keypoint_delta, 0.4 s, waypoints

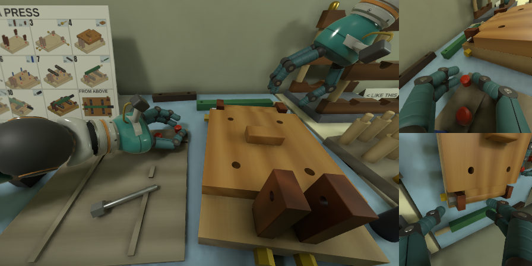R 220 135 310, -38 91 14, -92 -39 6, 76, tips 0 -47 145, 12 46 147, -12 46 147. L -57 209 275, 64 38 67, 57 35 -74, 23, tips 0 20 145, 12 -20 146, -12 -20 146. Base. Head 0 40. Camera 243, 0 64 77, 100 0 0

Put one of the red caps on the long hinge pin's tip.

R500501500504501500496498500t500500500i500500500m500500500 L500501500495498505504503494t500498500i500504500m500504500 E501500
